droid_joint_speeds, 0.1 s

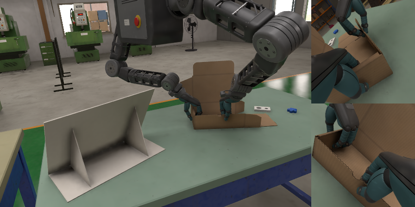R joints 2 72 -59 122 51 -23 -20, 253 -212 57, 0 0 -100, 38 92 0, 0, tips 16 40 123, 20 52 125, 5 50 123, -12 48 122. L joints -20 17 -63 111 -31 -55 37, 168 -73 32, 0 0 -100, -82 57 0, 3, tips 16 -42 122, 21 -60 125, 4 -60 124, -12 -61 121. Torso joints 506. Base. Camera -525 -903 521, 47 81 -35, 85 -52 -7

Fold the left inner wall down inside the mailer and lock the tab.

[0.01, 0.00, 0.00, 0.00, 0.01, 0.00, -0.01, 1.00, 0.000, 0.000, 0.000, 0.000, 0.000, 0.000, 0.000, 0.000, 0.000, 0.000, 0.000, 0.000, 0.02, -0.03, 0.01, -0.11, -0.01, 0.08, 0.03, 1.00, 0.000, 0.000, 0.000, 0.000, 0.000, 0.000, -0.003, 0.010, -0.007, 0.000, 0.000, 0.000, -0.001, 0.000, 0.000, 0.00]
